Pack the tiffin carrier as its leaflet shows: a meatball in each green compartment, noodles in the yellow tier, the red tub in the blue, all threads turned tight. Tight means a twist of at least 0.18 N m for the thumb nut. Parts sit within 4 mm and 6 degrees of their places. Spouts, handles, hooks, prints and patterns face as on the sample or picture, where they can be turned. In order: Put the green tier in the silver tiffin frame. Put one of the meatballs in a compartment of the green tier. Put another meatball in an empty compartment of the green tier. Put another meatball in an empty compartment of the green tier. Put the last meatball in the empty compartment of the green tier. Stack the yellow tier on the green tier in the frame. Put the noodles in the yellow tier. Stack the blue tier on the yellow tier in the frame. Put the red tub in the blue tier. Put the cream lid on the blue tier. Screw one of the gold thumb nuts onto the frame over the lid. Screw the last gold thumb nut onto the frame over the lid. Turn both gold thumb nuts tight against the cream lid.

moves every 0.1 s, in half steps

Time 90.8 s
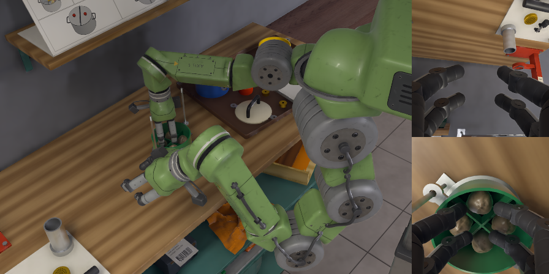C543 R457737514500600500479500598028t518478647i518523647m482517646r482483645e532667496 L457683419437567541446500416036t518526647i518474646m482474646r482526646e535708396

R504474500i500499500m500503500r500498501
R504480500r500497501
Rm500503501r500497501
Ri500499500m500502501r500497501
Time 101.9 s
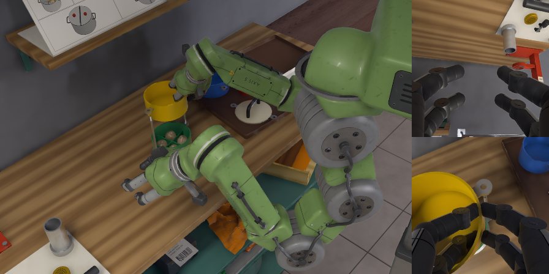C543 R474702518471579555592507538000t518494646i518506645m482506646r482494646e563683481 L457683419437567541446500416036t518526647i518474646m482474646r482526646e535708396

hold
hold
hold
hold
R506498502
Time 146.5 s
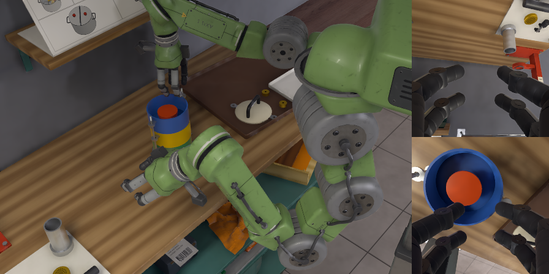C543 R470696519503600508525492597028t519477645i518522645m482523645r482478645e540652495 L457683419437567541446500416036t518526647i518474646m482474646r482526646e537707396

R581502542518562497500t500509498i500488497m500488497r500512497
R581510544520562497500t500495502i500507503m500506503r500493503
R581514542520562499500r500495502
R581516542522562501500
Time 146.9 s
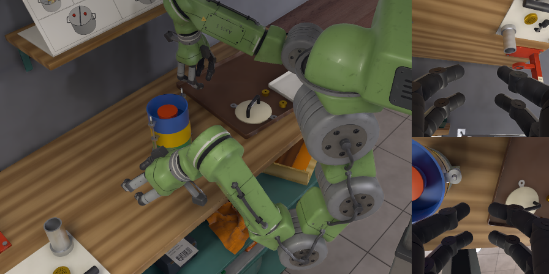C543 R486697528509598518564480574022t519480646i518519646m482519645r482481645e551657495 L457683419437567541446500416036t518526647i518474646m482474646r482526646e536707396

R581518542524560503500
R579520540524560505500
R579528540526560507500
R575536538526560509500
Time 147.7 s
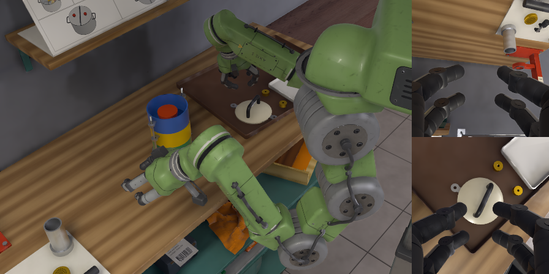C543 R516713545522589540598480491027t519478646i518522646m482521646r482478646e571679491 L457683419437567541446500416036t518526647i518474646m482474646r482526646e536707396

R532578515530552515500
R522578509528548517500
R512562504524536515500
R506540500516524510500
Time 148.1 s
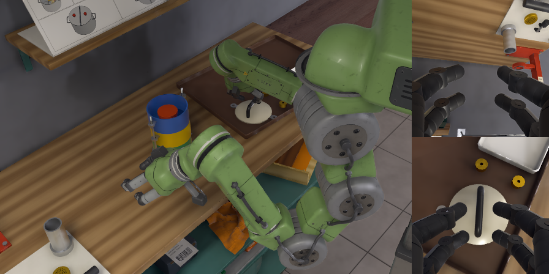C543 R521728548527583549590496456027t519478646i518522646m482521646r482478646e575691489 L457683419437567541446500416036t518526647i518474646m482474646r482526646e536707397

R502520498508512506500
hold
hold
R502498500500500500500
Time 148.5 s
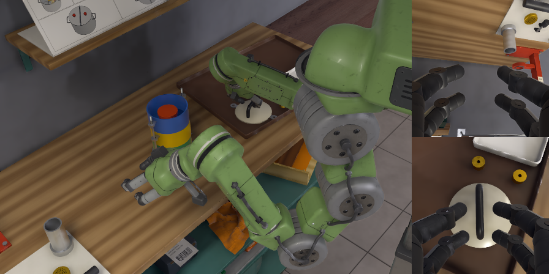C543 R521731548527582550587500452027t519478646i518522646m482521646r482478646e575693489 L457683419437567541446500416036t518526647i518474646m482474646r482526646e536707397

R502500500
R502514500
R502528500e500520500
R502538500
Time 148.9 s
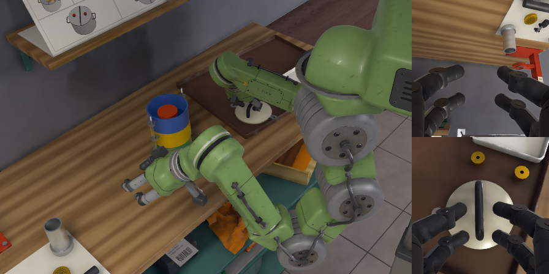C543 R521735548528582550587500451027t519478646i518522646m482521646r482478646e575695489 L457683419437567541446500416036t518526647i518474646m482474646r482526646e536707396

R502538500
R502530498
R502520498500500500500
R502510500
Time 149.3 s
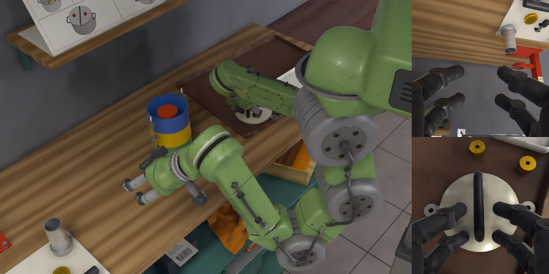C543 R521741548528582550587500451027t519478646i518522646m482521646r482478646e575698489 L457683419437567541446500416036t518526647i518474646m482474646r482526646e535707396

hold
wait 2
Rt500504500i500496500m500496500r500505500
hold
Ri500495500m500496500
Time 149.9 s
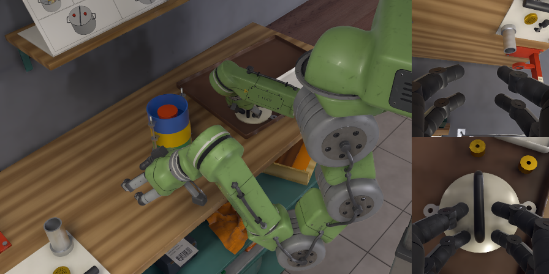C543 R521741548528582550587500451022t519481646i518519646m482519646r482481647e575698489 L457683419437567541446500416036t518526647i518474646m482474646r482526646e536707396

Rt500504500i500495500m500496500r500505500
Ri500495500m500496500r500505500
Rt500504500i500495500m500496500
Rt500504500i500495500m500496500r500505500
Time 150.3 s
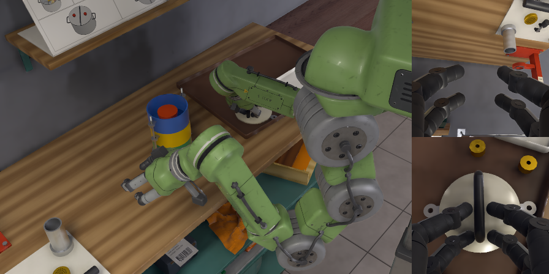C543 R521741548528582550587500451013t519485646i518514646m482515646r482486647e575698489 L457683419437567541446500416036t518526647i518474646m482474646r482526646e536707396

Ri500495500m500496500r500505500
Rt500504500i500499500m500496500r500501500
Rt500501500i500496499m500497499r500504499
Rt500506497i500489495m500489495r500511495
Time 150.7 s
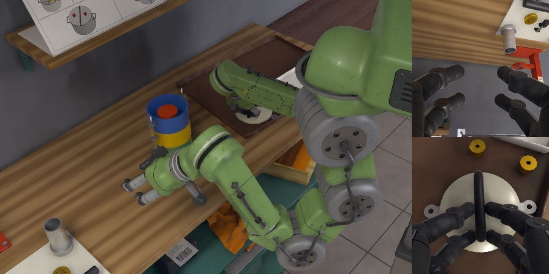C543 R521741548528582550587500451009t519487647i518513647m482513647r482488647e575698489 L457683419437567541446500416036t518526647i518474646m482474646r482526646e536707396

Rt500511495i500481491m500483492r500519491
R502490498t500513494i500480490m500481491r500520490
R502470498498498500500i500481491
R500444500496488500500
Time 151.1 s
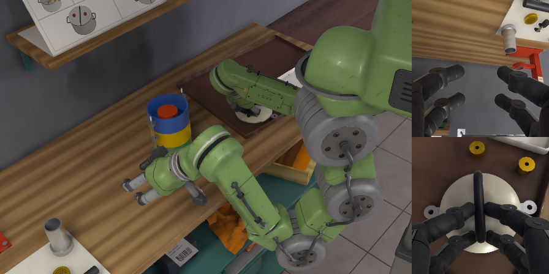C543 R521739547528582550588500452006t519488646i518511646m482512646r482489646e575697489 L457683419437567541446500416036t518526647i518474646m482474646r482526646e536707396

R500420498490474502500
R496406494486462502500
R486398488486456502500
R475400481488454502500
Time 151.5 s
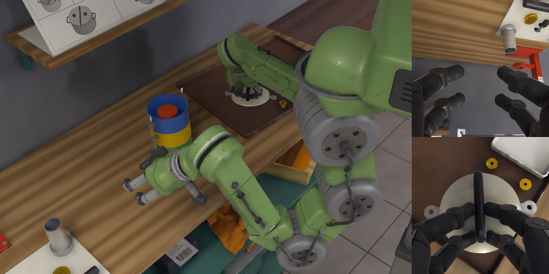C543 R519720546514587548597498475006t519488646i518511646m482512646r482489646e578691489 L457683419437567541446500416036t518526647i518474646m482474646r482526646e536707396

R463406475490452502500
R453414469492452502500
R447422462494454502500
R441428458496454504500
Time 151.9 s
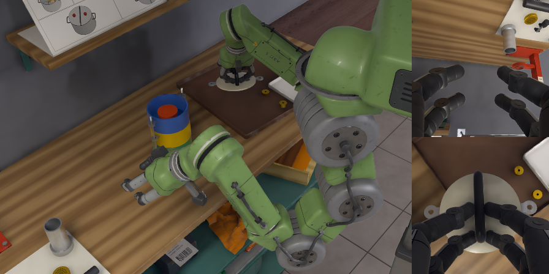C543 R509702540497590544599498510006t519488646i518511646m482512646r482489646e575682489 L457683419437567541446500416036t518526647i518474646m482474646r482526646e536707396

R437434454498452506500
R431440452500452506500
R429446450502452506500
R427452450504452506500
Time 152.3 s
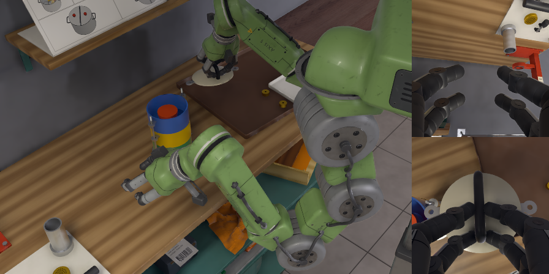C543 R494689529479590539590501544006t519488646i518511646m482512646r482489646e568676488 L457683419437567541446500416036t518526647i518474646m482474646r482526646e536707396

R425454448506452508500
R424462446510454510500
R422474446512454510500
R429502450512458510500
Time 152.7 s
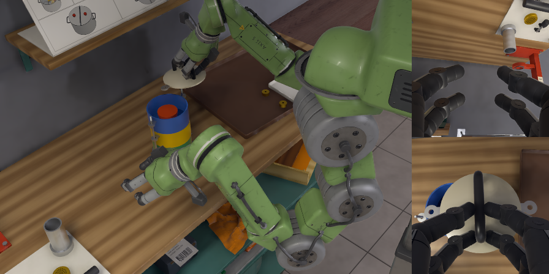C543 R476682518462586535569502572006t519488646i518511646m482512646r482489646e561674486 L457683419437567541446500416036t518526647i518474646m482474646r482526646e536707396

R441536458510464508500
R461556471508476506500
R482552487
R498536498
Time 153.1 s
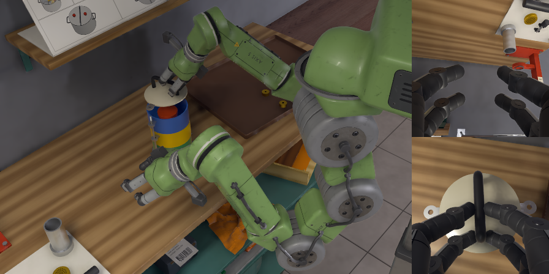C543 R466691511453582532555499583006t519488646i518511646m482512646r482489646e561681484 L457683419437567541446500416036t518526647i518474646m482474646r482526646e536707396

R502516500
R504502500500500502500
hold
hold
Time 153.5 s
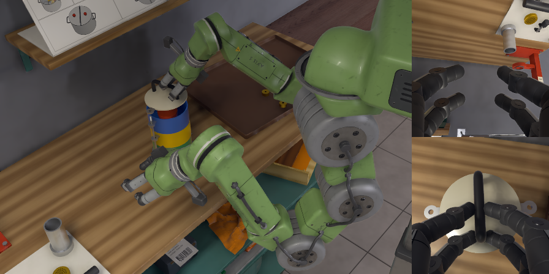C543 R466693511452582532555500583006t519488646i518511646m482512646r482489646e561682484 L457683419437567541446500416036t518526647i518474646m482474646r482526646e536707396

R502506502500502502500
R502512502
R502514500500502502500
R502510500500502502500
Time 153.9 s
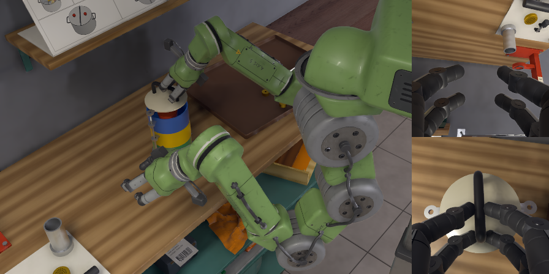C543 R466695511452582532556500583006t519488646i518511646m482512646r482489646e562684484 L457683419437567541446500416036t518526647i518474646m482474646r482526646e536707396

hold
hold
hold
R504502500
R502506500
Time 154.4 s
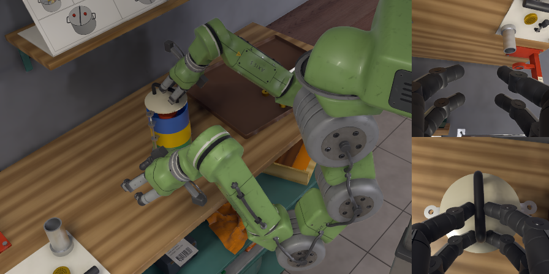C543 R466696511452581532556501583006t519488646i518511646m482512646r482489646e563684484 L457683419437567541446500416036t518526647i518474646m482474646r482526646e536707396

R502508500
R502508500
R504510500
R504510500
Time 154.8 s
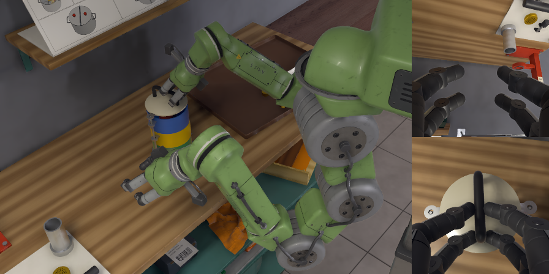C543 R466698511452581532557501582006t519488646i518511646m482512646r482489646e563685484 L457683419437567541446500416036t518526647i518474646m482474646r482526646e536707396

hold
hold
hold
R502502500
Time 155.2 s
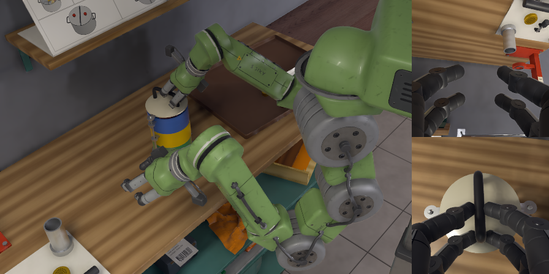C543 R466699511452581532557501583006t519488646i518511646m482512646r482489646e564686484 L457683419437567541446500416036t518526647i518474646m482474646r482526646e536707396

R502508500
R502508500
R504506500
hold
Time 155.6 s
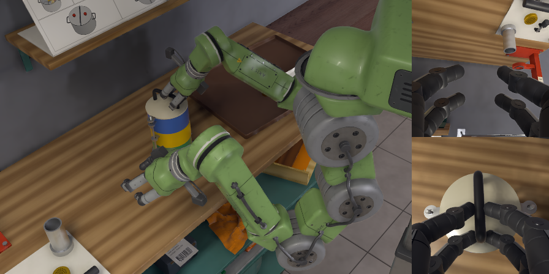C543 R466701511452581532557501582006t519488646i518511646m482512646r482489646e564686483 L457683419437567541446500416036t518526647i518474646m482474646r482526646e536707396

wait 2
R502502500t500509496i500486494m500486494r500514494
Rt500503498i500495498m500495498r500505498
Rt500499500i500501500m500501500r500499500
Rt500499500i500501500m500501500r500499500
Rt500498500i500502500m500502500r500498500
Rt500498500i500502500m500502500r500498500
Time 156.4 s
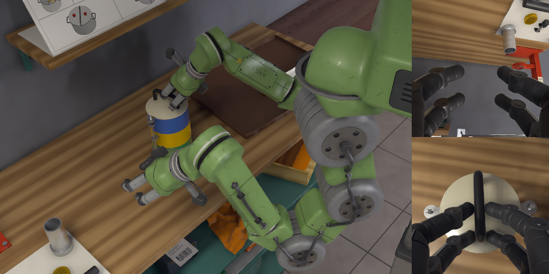C543 R466701511452581532557501582010t519486646i518513646m482513646r482487646e564687483 L457683419437567541446500416036t518526647i518474646m482474646r482526646e536707396

R502500500t500495500i500506500m500505500r500494500
hold
hold
hold
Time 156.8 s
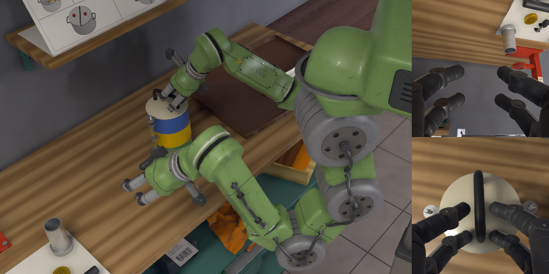C543 R466701511452581532557501582020t519481646i518518646m482518646r482482646e564687483 L457683419437567541446500416036t518526647i518474646m482474646r482526646e536707396

R504496500
R504486500
R502474500
R502468500
